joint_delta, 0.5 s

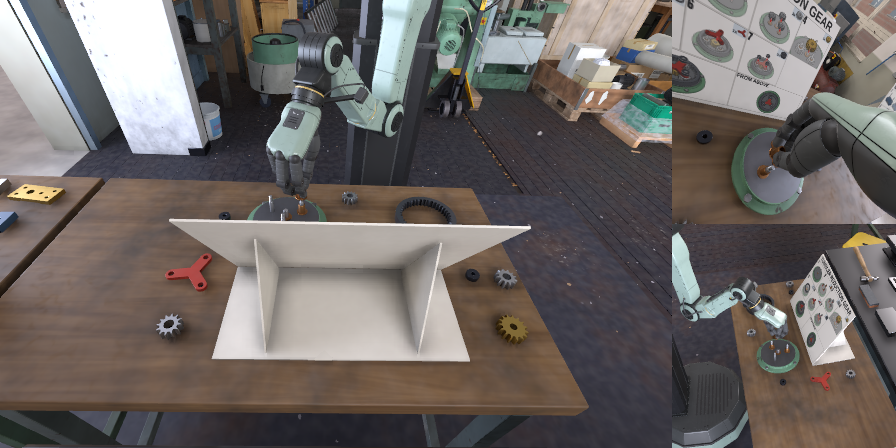R joints 34 1 134 8 -98 -8, 462 -201 111, 0 1 -100, 93 -38 0, 5, tips 19 42 148, 31 66 150, 8 66 150, -14 52 68. Torso joints 670. Base. Camera 1006 -88 511, -74 -5 -68, -9 99 4

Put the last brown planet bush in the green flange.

R608535441558510416495t501511497i499494498m500495498r500500500 B500500500
